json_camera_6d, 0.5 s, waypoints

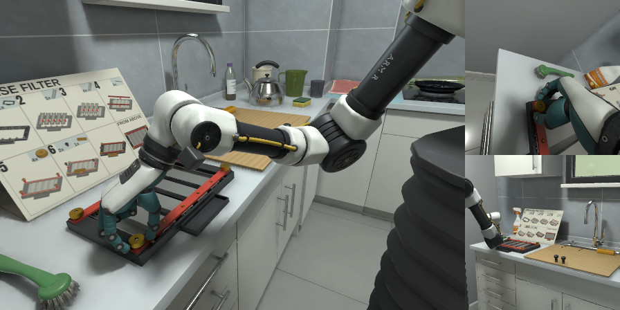R -164 142 447, 2 90 44, -89 22 -41, 28, tips 15 26 125, 24 68 126, 6 69 126, -10 40 64, -22 40 57. Base. Camera 359, -2 -90 -43
{"arm": {"position": [-0.164, 0.142, 0.447], "rotation": [0.462, 0.381, -0.801, -0.886, 0.224, -0.405], "gripper": 0.028, "thumb": [0.015, 0.026, 0.125], "index": [0.024, 0.068, 0.126], "middle": [0.006, 0.069, 0.126], "ring": [-0.010, 0.040, 0.064], "little": [-0.022, 0.040, 0.057]}, "base": [0.000, 0.000, 0.000]}

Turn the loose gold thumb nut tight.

{"arm": {"position": [-0.165, 0.141, 0.447], "rotation": [1.000, -0.012, -0.018, -0.012, 0.427, -0.904], "gripper": 0.028, "thumb": [0.015, 0.026, 0.125], "index": [0.024, 0.068, 0.126], "middle": [0.006, 0.069, 0.126], "ring": [-0.010, 0.040, 0.065], "little": [-0.022, 0.040, 0.059]}, "base": [0.000, 0.000, 0.000]}
